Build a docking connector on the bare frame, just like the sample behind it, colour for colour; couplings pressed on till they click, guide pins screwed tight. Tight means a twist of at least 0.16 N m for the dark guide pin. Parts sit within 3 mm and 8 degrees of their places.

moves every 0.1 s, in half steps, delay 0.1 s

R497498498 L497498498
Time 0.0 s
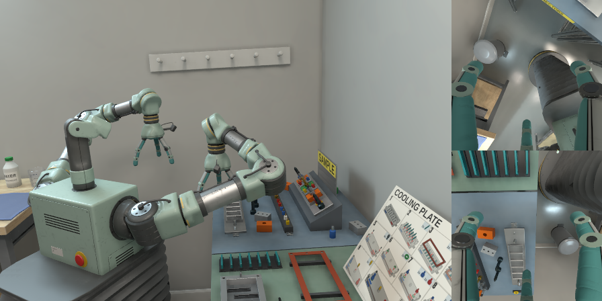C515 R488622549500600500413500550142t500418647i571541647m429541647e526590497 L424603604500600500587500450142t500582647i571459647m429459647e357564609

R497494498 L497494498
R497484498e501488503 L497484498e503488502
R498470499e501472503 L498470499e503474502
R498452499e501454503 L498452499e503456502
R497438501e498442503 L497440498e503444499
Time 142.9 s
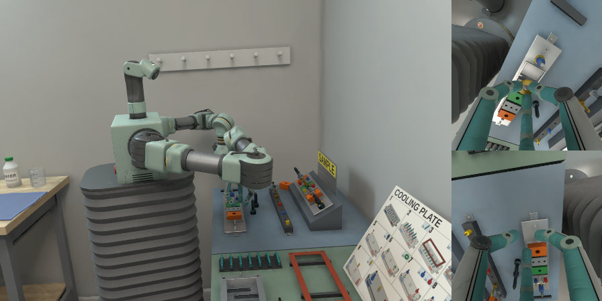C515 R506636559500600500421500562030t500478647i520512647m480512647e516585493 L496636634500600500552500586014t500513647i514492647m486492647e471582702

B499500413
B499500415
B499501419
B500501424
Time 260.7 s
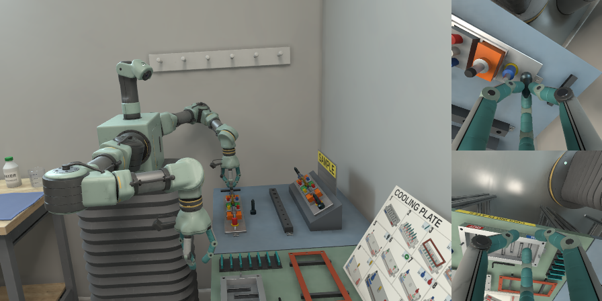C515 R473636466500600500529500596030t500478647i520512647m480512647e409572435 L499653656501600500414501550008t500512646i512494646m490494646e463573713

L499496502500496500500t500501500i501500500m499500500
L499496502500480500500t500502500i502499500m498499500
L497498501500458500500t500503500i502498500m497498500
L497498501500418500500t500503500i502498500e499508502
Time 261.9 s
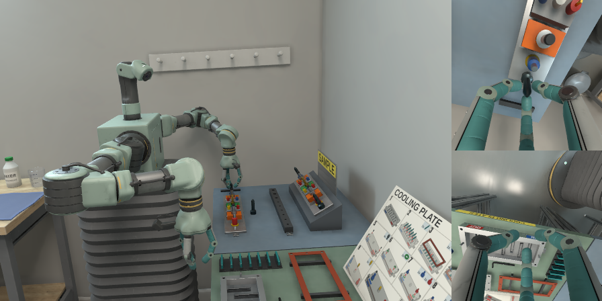C515 R473636466500600500529500596030t500478647i520512647m480512647e409572435 L499653656500600500443500418020t500518647i516491647m485491646e462579714

L497498501500338500500e497520501
L497498501498338499500
L497498501498338499500
L497498501498340499500
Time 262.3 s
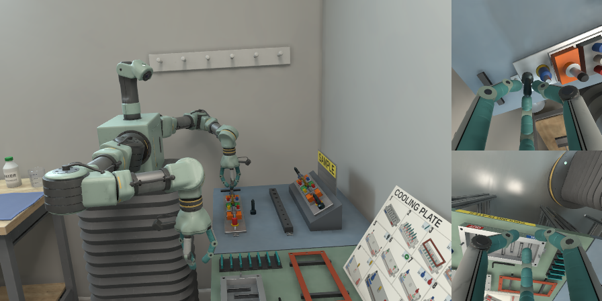C515 R473636466500600500529500596030t500478647i520512647m480512647e409572435 L499653656500600500525500403020t500518647i516491647m484491647e461583714

L497498501500340500500
L497498501500338500500
L499498502500338500500
L498498499498338499500
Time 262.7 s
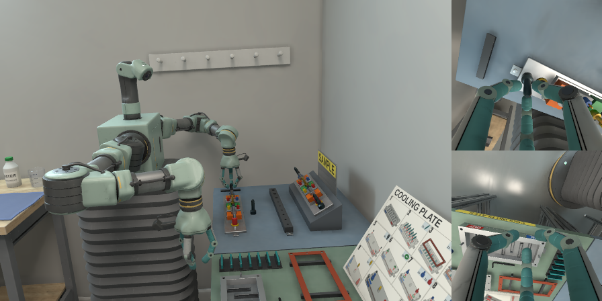C515 R473636466500600500529500596030t500478647i520512647m480512647e409572435 L499653656500600500590500455020t500518647i516491647m484491647e460587714

L497498501498338499500
L497500501498338499500
L497500501499338502500
L497500501499338502500
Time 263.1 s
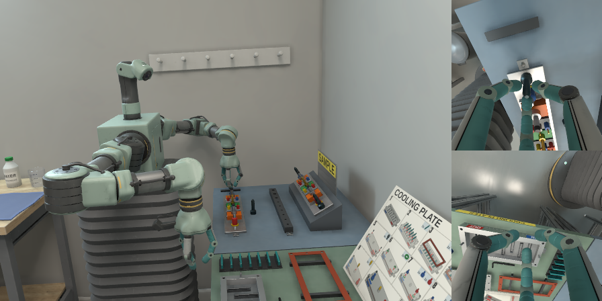C515 R473636466500600500529500596030t500478647i520512647m480512647e409572435 L499653656501600500592499539020t500518647i516491647m484491647e459592714

L499498502499338502500e498526495
L499498502500340500500
L499498502500340500500
L497498501500340500500
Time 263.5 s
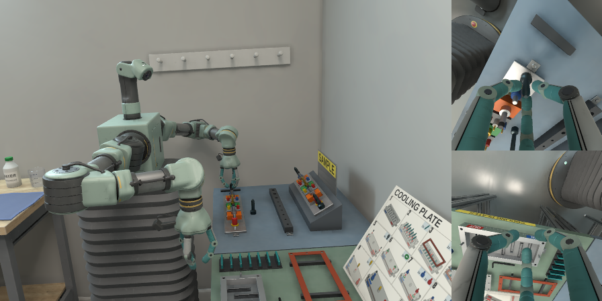C515 R473636466500600500529500596030t500478647i520512647m480512647e409572435 L499653656500600500531500595020t500518647i516491647m484491647e458596713

L497498501498338499500
L497498501498338499500
L497498501498346499500
L497498501500386500500
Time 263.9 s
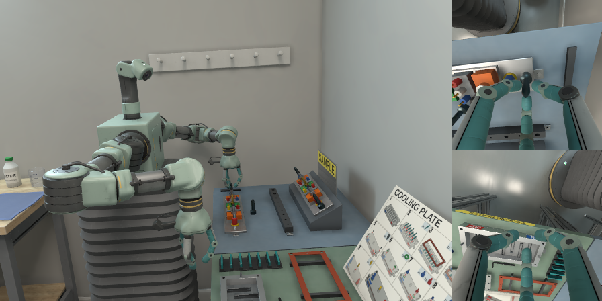C515 R473636466500600500529500596030t500478647i520512647m480512647e409572435 L499653656501600500449501586020t500518647i516491647m484491647e457601712

L497498501500432500500
hold
hold
hold
